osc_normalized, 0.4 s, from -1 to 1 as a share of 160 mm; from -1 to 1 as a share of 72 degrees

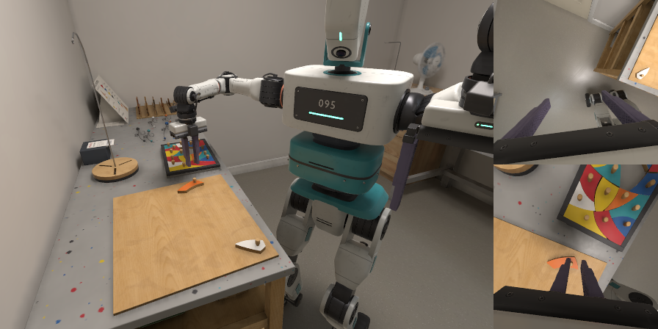R 250 -475 99, -1 -1 -100, -97 23 1, 26. L 409 318 310, 0 0 -100, 0 -100 0, 128. Base. Camera 850 295 573, -69 -57 -46, -63 78 -2

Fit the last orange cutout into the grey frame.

[0.086, 0.108, -0.151, 0.002, 0.001, 0.086, 0.60, 0.000, 0.000, 0.000, 0.000, 0.000, 0.000, -1.00, 0.000, 0.000, 0.000]
